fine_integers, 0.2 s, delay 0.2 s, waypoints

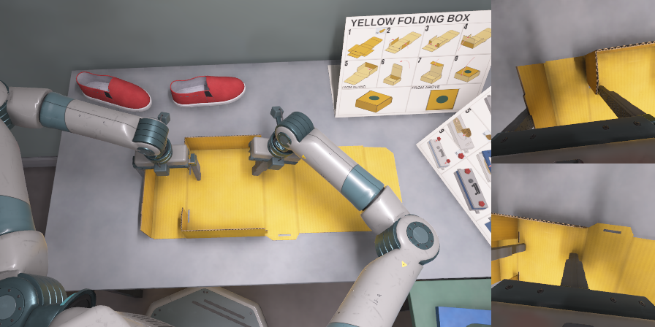R 581 18 16, -14 31 -94, 39 -86 -34, 0. L 475 229 15, 0 -1 -100, 41 -91 1, 128. Base. Camera 200 -139 1080, 34 17 -93, 39 -92 -3
58081,1787,1609,-27401,-5884,998,0,47506,22941,1507,30564,6610,25,12800,0,0,0

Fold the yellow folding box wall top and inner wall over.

58058,1819,958,-27526,-5977,1053,37,48054,21919,2033,30583,6551,54,12800,-2,-7,1
